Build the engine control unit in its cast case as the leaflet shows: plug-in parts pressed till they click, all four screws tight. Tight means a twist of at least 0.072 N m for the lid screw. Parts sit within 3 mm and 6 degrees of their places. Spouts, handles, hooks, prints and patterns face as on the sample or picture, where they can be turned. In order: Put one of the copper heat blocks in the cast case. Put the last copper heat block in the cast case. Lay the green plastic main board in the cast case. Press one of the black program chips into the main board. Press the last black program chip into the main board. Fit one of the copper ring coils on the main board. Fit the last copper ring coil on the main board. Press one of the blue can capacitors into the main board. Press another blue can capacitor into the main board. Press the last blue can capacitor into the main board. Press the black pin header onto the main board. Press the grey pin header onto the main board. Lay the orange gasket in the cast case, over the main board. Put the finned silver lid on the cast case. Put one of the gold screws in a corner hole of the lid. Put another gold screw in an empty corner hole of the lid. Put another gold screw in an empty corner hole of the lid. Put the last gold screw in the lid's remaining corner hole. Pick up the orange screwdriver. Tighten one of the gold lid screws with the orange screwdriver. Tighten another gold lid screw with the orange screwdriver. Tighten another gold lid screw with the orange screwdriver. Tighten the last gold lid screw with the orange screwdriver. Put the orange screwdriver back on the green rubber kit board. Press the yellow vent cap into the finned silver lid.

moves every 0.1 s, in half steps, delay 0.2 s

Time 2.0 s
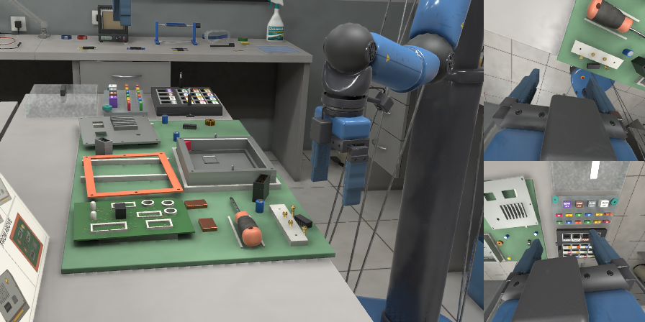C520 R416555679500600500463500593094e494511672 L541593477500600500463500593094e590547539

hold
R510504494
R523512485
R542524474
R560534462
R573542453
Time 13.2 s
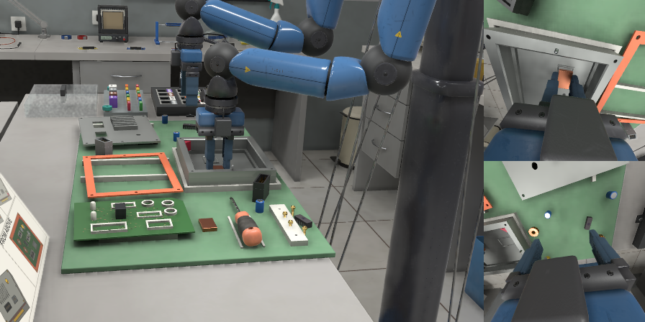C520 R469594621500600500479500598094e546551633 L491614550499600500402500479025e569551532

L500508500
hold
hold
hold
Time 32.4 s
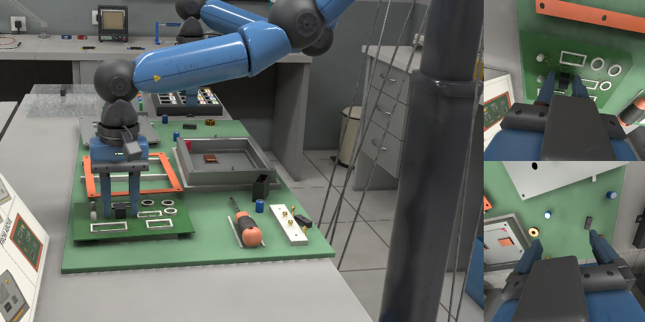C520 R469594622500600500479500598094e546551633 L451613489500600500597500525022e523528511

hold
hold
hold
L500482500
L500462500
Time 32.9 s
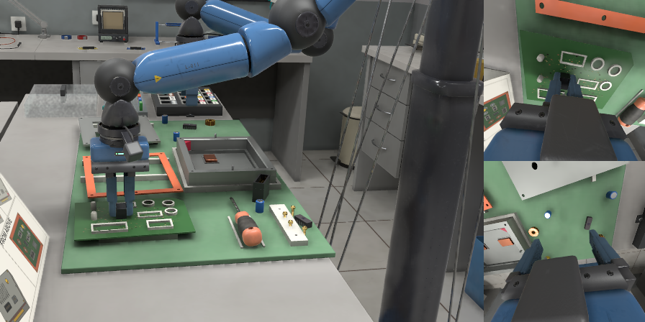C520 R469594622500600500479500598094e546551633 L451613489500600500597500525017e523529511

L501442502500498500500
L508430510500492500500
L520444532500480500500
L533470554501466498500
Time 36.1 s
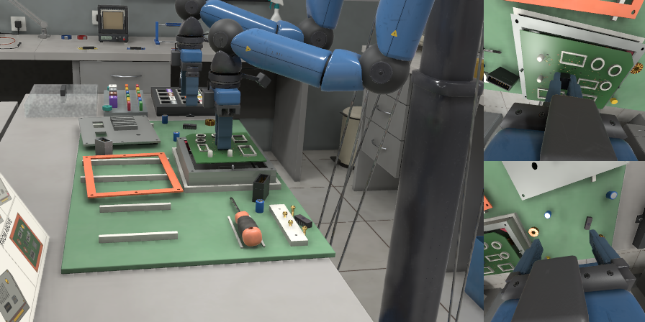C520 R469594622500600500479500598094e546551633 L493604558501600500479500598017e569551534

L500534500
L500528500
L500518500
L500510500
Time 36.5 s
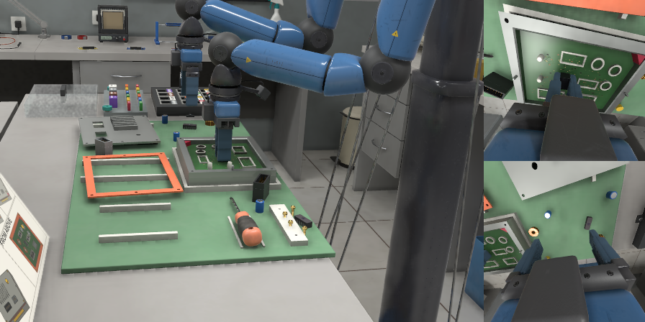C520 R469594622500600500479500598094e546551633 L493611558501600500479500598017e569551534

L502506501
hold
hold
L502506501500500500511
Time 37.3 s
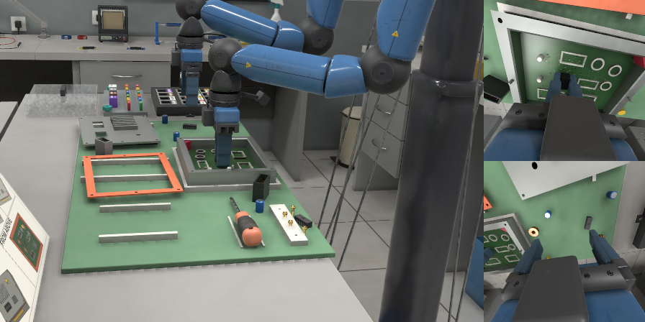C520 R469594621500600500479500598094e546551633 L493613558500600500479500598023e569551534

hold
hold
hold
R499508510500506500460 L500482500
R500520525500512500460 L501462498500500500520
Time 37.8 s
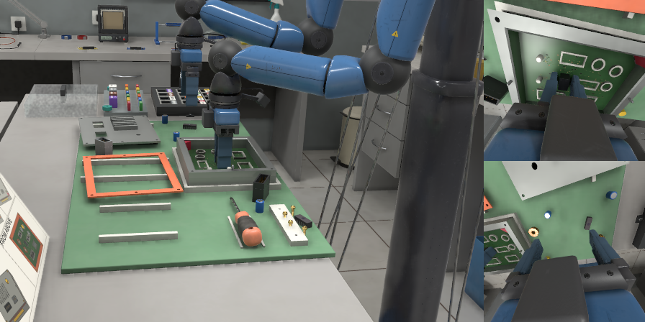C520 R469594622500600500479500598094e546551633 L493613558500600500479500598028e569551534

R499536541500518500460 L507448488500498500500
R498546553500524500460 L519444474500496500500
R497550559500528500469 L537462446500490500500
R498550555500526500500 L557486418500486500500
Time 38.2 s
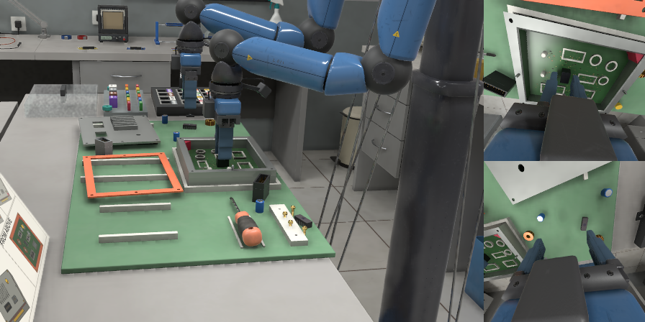C520 R468601630500600500492500600062e547552634 L495603555500600500478500598045e571552533

R501542535502516501500 L566498406500484500500
R502530517502508501500 L567500404498484499500
R500516506 L566502402498484499500
L565502403498484499500
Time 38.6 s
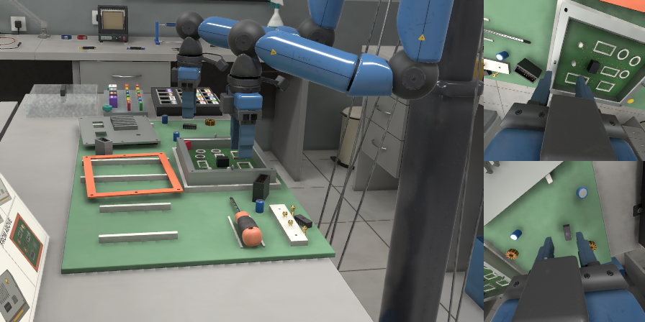C520 R468610638501600500505500600046e548552635 L506601539500600501468499595048e587552529

L565502405499484498500
L565500403498484499500
L565500403498486499500
L562504407498486499500
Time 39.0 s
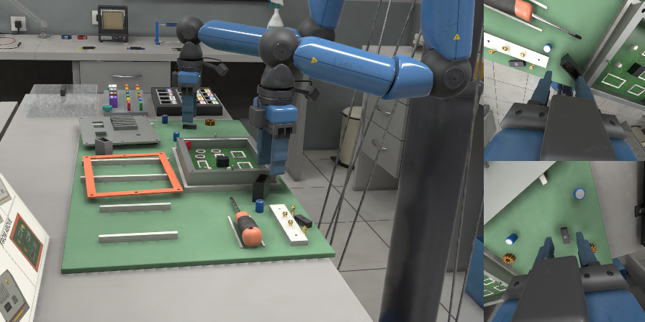C520 R468611638500600500506500600046e547552635 L522601515500600501456499590048e600551534

L548518428498488499500
L531532452498492499500
L517540476
L506538491
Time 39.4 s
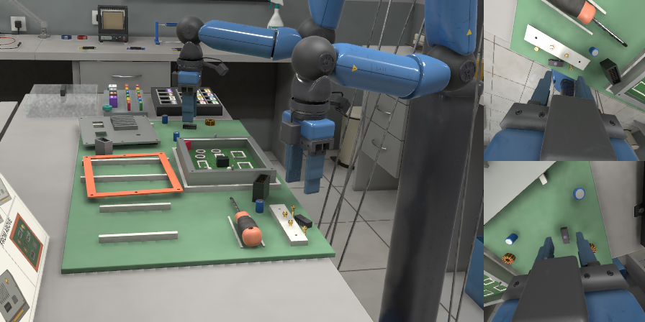C520 R468611638500600500506500600046e548552635 L532603501500600501449499586048e601550541

L501524498
hold
hold
hold
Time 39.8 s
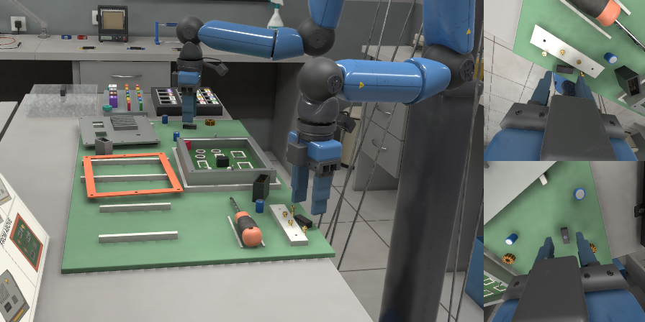C520 R468611638500600500506500600046e547552635 L534610498500600500448500585048e601550541

R502510501499500502486
R504520501
R503524503
R501522502
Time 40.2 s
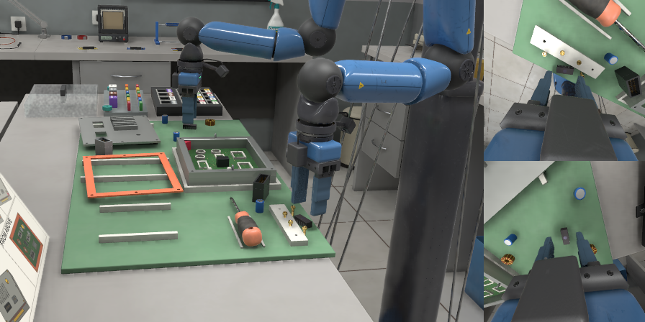C520 R468613638500600500506500600046e548552635 L534610498500600500448500585048e601550541

R500514500
hold
hold
R500498500500500500468
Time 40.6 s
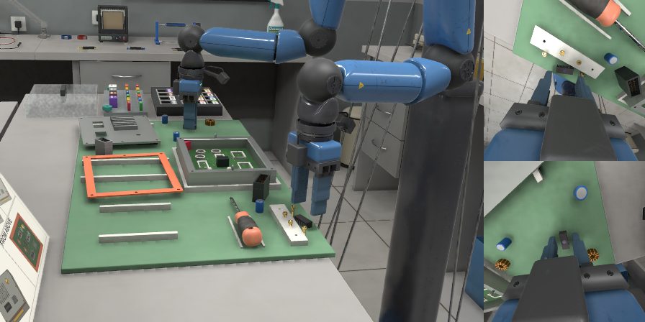C520 R468617639500600500506500600032e548552635 L534610498500600500448500585048e601550541

hold
hold
hold
hold
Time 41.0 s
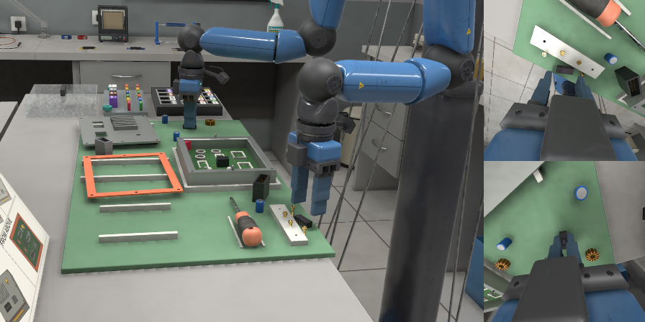C520 R468616639500600500506500600012e548552635 L534610498500600500448500585048e601550541

hold
R500482500
R501460498
R503434495500496500500
R507422483500488500500
R518444449500462500500
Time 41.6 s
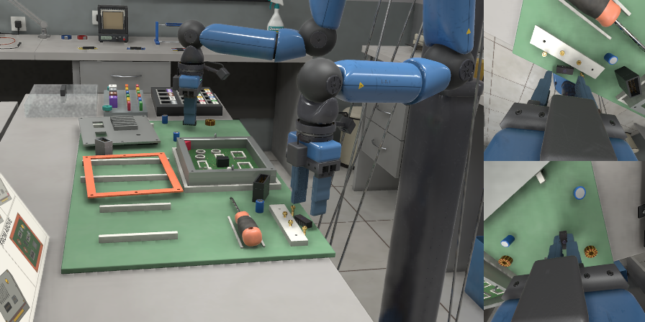C520 R469608638499600500505500600012e549552635 L534610498500600500448500585048e601550541

R529472415501434498500
R536490396501418498500
R539498386500412500500
R539502384498410499500
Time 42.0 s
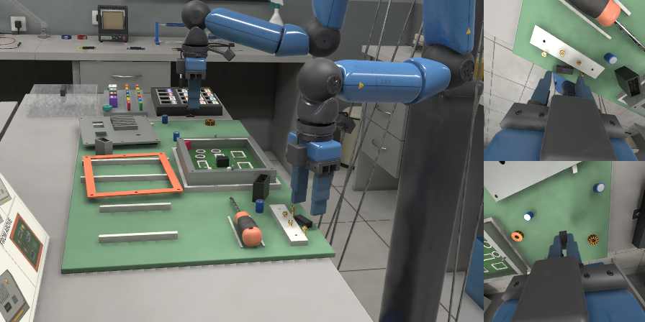C520 R473600625499600501470499596012e553552634 L534610498500600500448500585048e601550541

R539502384499410498500
R539500384498410499500
R539500384498410499500
R539502384498410499500
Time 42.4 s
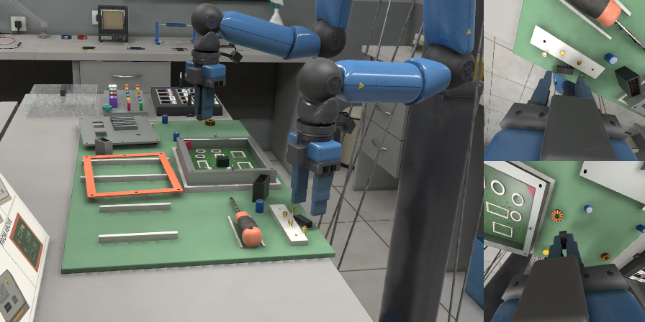C520 R482600600500600501417499556012e554552632 L534610498500600500448500585048e601550541

R538504390498414499500
R529518413500432500500
R520534441500454500500
R510542472498476499500
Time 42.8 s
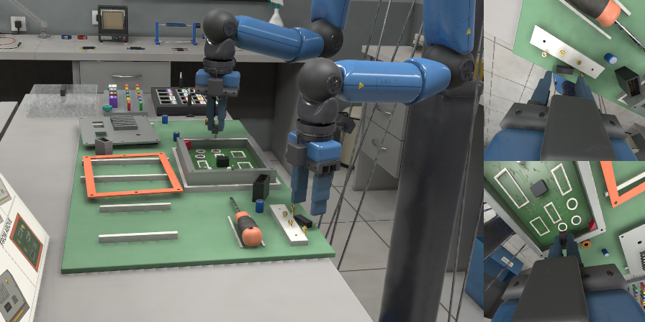C520 R490601576499600500400499494012e550552627 L534610498500600500448500585048e601550541

R502540492
R500524500
hold
hold
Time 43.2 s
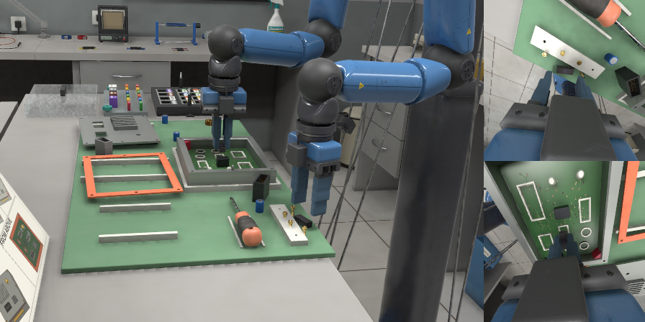C520 R492609571500600500402500479012e550551626 L534610498500600500448500585048e601550541

hold
hold
hold
hold
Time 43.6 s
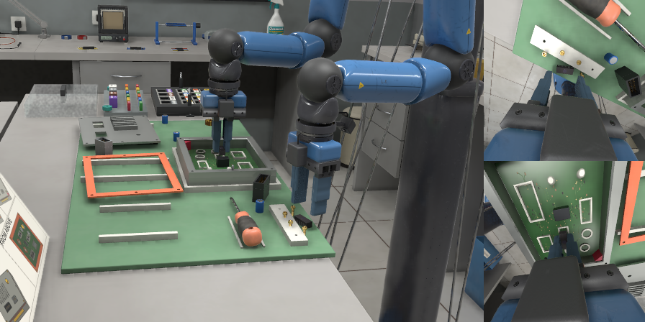C520 R492609571500600500402500479012e550551626 L534610498500600500448500585048e601550541

R500506500
R498512499
R498514499
R500512500
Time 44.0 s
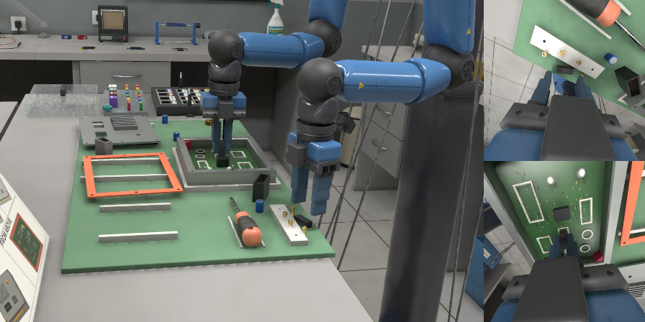C520 R492611571500600500402500479012e550551626 L534610498500600500448500585048e601550541

R500508500
hold
hold
hold
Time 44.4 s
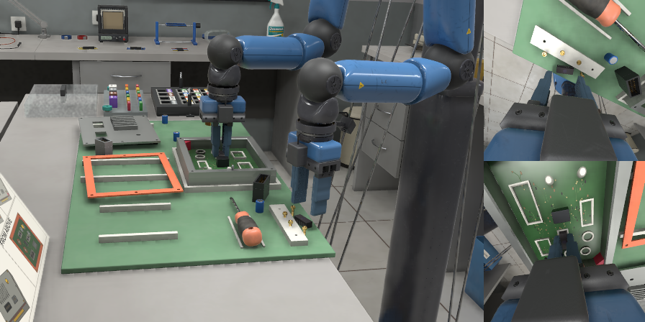C520 R491612571500600500402500479012e550551625 L534610498500600500448500585048e601550541

hold
R500510500
R500518500
R500526500
R500532500
R500532500
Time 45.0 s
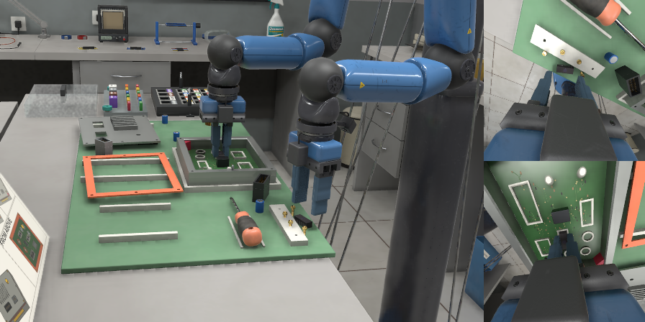C520 R491612571499600500402499479012e549551625 L534610499500600500448500585048e601549541

hold
hold
hold
hold
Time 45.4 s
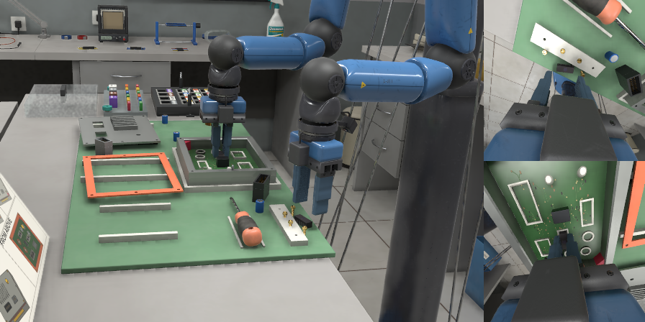C520 R491612571499600500402499479012e549551625 L534610499500600500448500585048e601550541

R500524500
R500516500
R500508500
R500502500501500498511
R501500498
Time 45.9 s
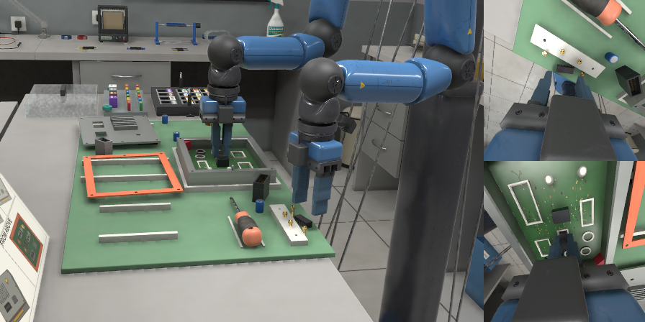C520 R491612571500600500402500479012e550552625 L534610498500600500448500585048e601550541

hold
hold
hold
hold
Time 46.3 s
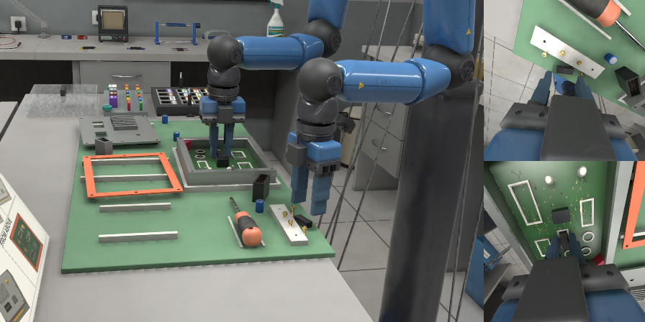C520 R491612570500600500402500479023e550551625 L534610498500600500448500585048e601550541

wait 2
R499482502
R499458502
R498436506
R495428517
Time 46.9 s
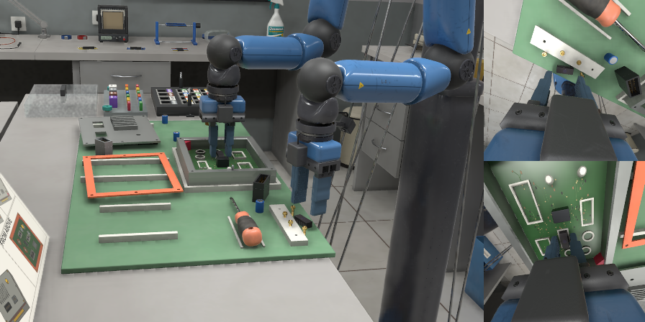C520 R491609571500600500402500479023e550551625 L534610498500600500448500585048e601550541

R485446550
R476474583
R470492604
R466500611
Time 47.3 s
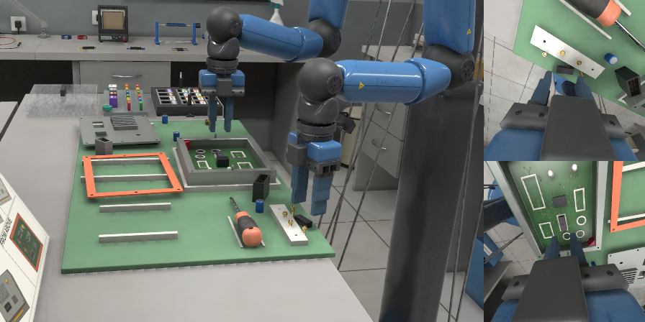C520 R489597578500600500402500479023e551552628 L534610498500600500448500585048e601550541

R465502615
R466500613
R469502608
R471502600
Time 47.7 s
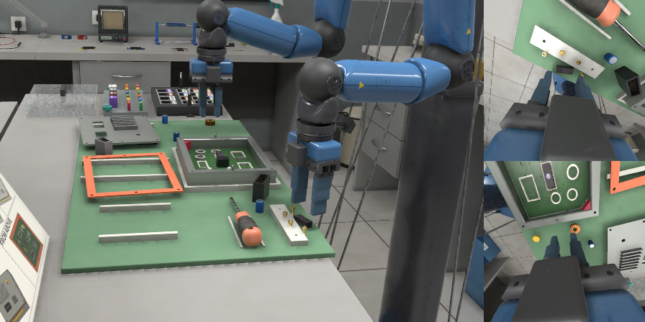C520 R481596602500600499402500479023e554552633 L534610498500600500448500585048e601550541

R477502579
R484500552
R491500527
hold
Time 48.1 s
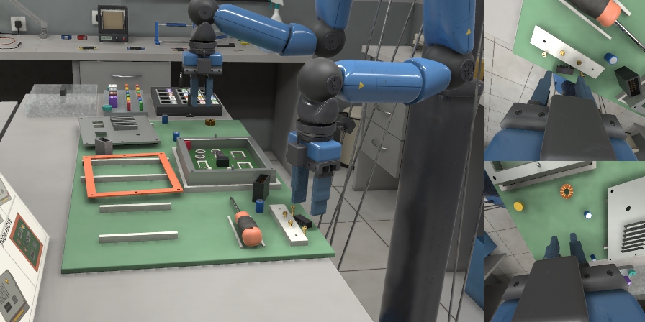C520 R476596621500600499402500479023e553552634 L534610498500600500448500585048e601550541

hold
hold
L500500500500500500493
hold
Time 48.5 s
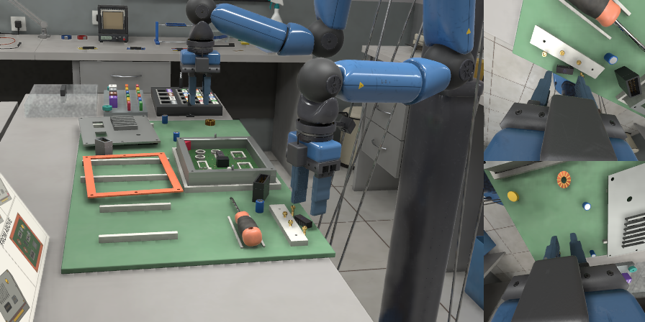C520 R475596623500600500402500479023e553552634 L534610498500600500448500585048e601550541

hold
hold
L502504501500498500500
L502512501500494500500
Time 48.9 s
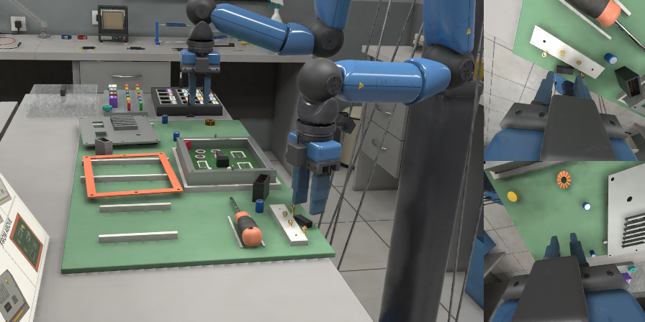C520 R475596623500600500402500479023e553552634 L534610498500600500448500585041e601550541

L502518501500492500500
L501520502
L502520501
L502520501
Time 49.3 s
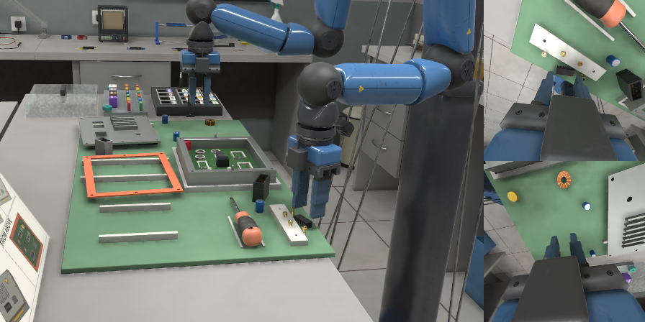C520 R475596623500600500402500479023e553552634 L534613499500600500445500583041e601550541

L500514500
hold
hold
L500500500500500500460
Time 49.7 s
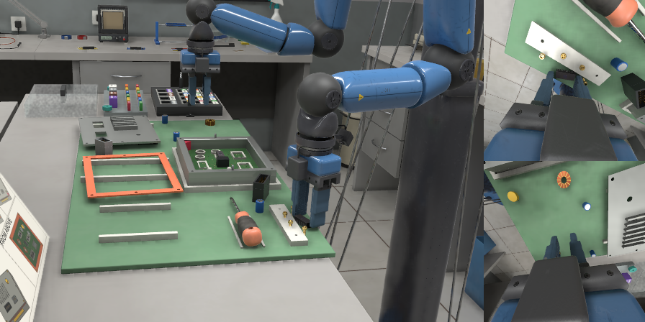C520 R475596623500600500402500479023e553552634 L534616499500600500445500583041e601550541

hold
hold
hold
hold
hold
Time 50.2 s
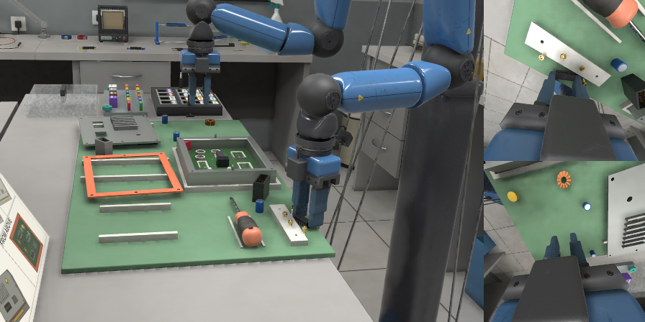C520 R475596623500600500402500479023e553552634 L534616499500600500445500583035e601550541

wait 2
L500482500
L500462500
L499440504
L493428511
L473442532500506500500
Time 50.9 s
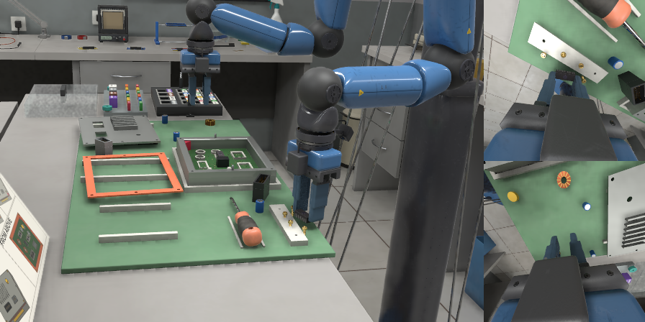C520 R475596623500600500402500479023e553552634 L534611499500600500445500583035e602549542

L452466557502512501500
L436486576502514501500
L430498585502516501500
L427500588502516501500
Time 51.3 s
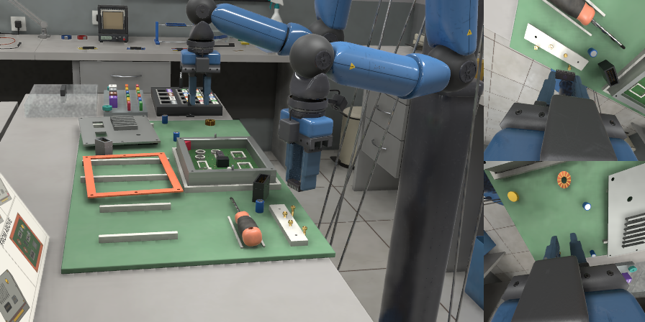C520 R475596623500600500402500479023e553552634 L525600510500600500451500587035e600550535

L426500590502516501500
L426500590502516501500
L427500588502516501500
L426500590502516501500
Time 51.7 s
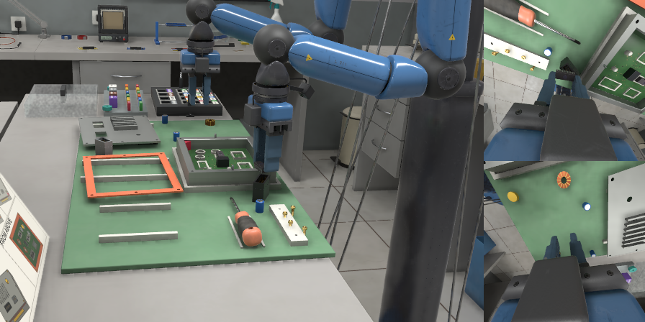C520 R475596623500600500402500479023e553552634 L511600527500600500460500592035e588552529

L426500590502516501500
L427502588500516500500
L430504583500514500500
L448518563502510501500
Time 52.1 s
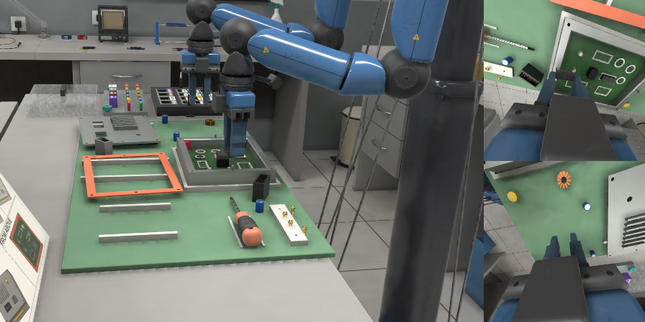C520 R475596623500600500402500479023e553552634 L495600546500600500472500596035e570552532

L469534539502508501500
L485540517
L497536505
L500522500
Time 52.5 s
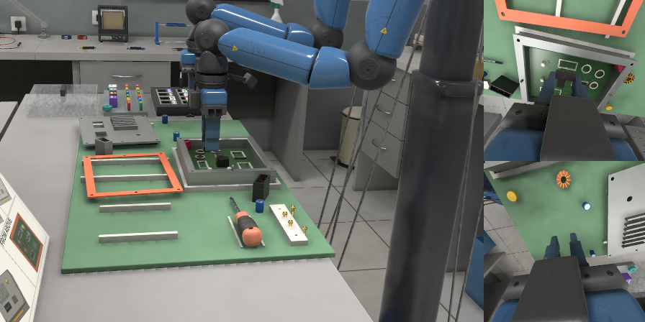C520 R475596624500600500402500479023e553552634 L485605558501600500479500598035e561550536

hold
hold
hold
hold
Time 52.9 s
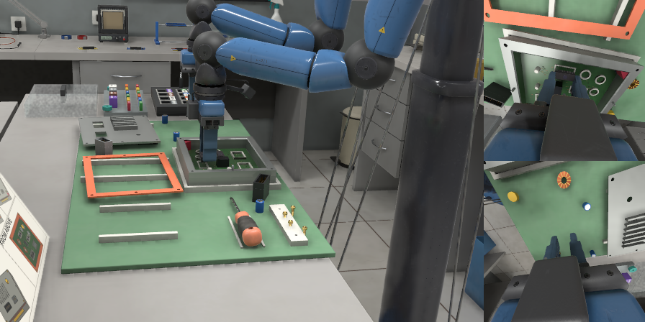C520 R475596623500600500402500479023e553552634 L485609558500600500479500598035e561550536

hold
hold
L501506498
L499512498
L498514499
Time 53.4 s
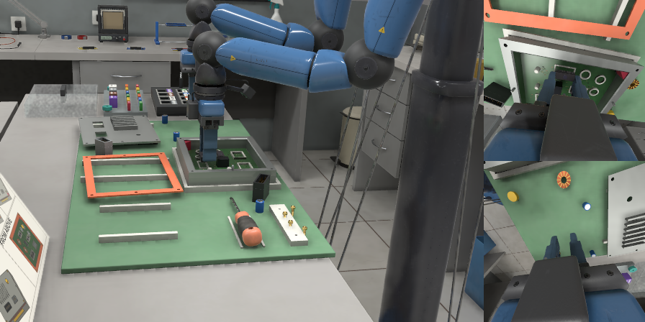C520 R475596623500600500402500479023e553552634 L485609558500600500479500598035e561550535

L498514499
L500508500
L500502500
hold
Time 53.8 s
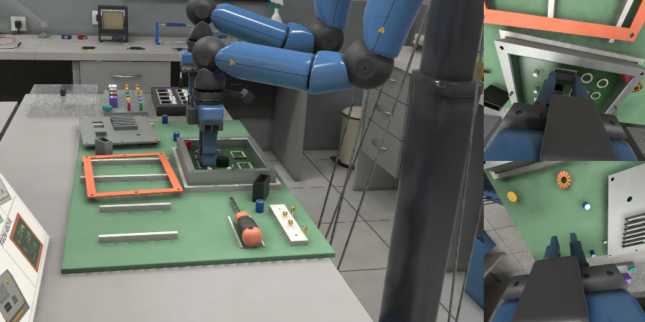C520 R475596623500600500402500479023e553552634 L485612558500600500479500598035e561550535

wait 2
L500510500
R500500500 L500516500
L500524500
L500528500
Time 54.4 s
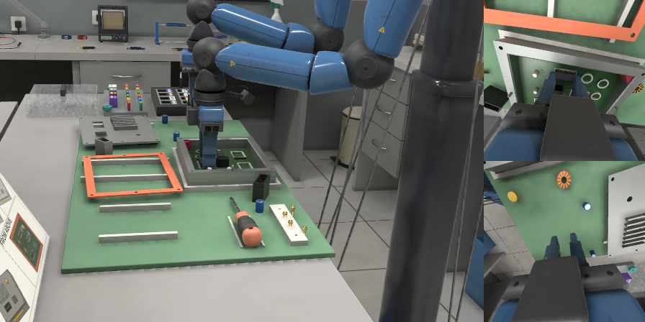C520 R475596623500600500402500479023e553552634 L485612558500600500479500598035e561550536

L500530500
hold
hold
hold
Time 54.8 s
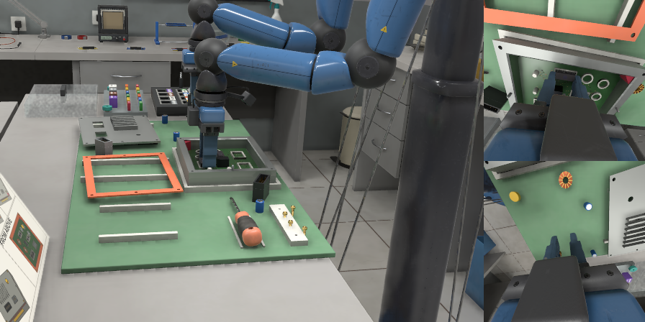C520 R476596623500600500402500479023e553552634 L485613558499600500479500598035e561550536

hold
L500520500
L500514500
L500508500
L500502500501500498510
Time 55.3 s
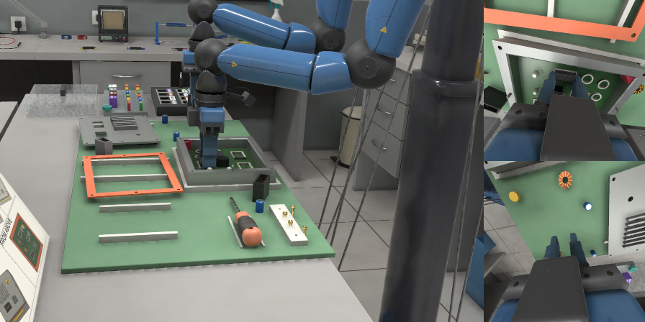C520 R476596623500600500402500479023e553552634 L485613558499600500479500598035e561550536

L500500500501500498506
hold
hold
hold
